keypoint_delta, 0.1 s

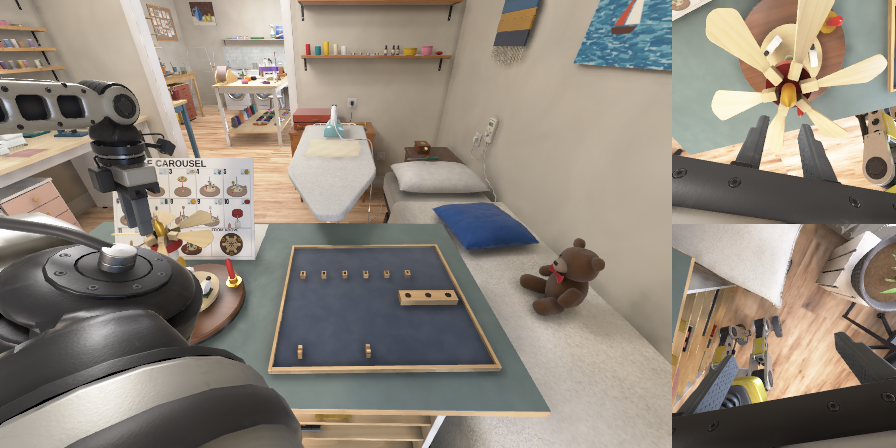R 405 83 -166, 0 100 0, 64 0 -77, 110. L -370 278 411, -10 99 -13, 84 1 -54, 34. Base. Head 50 34. Camera 538, 0 56 83, 100 0 0

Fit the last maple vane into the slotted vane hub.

R500500500 L526478484524500484474500517 B500500500
